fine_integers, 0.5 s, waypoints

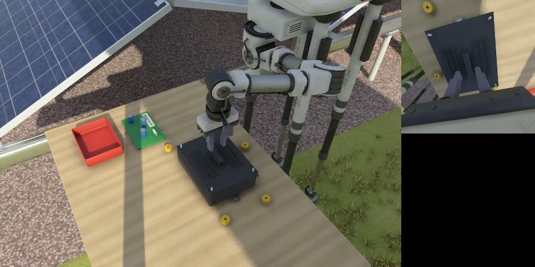R 616 287 134, 0 0 -100, 100 -3 0, 32. Base. Camera 1036 902 914, -36 -61 -70, -86 51 0
61636,28743,13448,22560,21829,30,3250,0,0,0

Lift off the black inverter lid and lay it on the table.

61636,28820,8590,22473,21932,40,3250,-19,9,-1
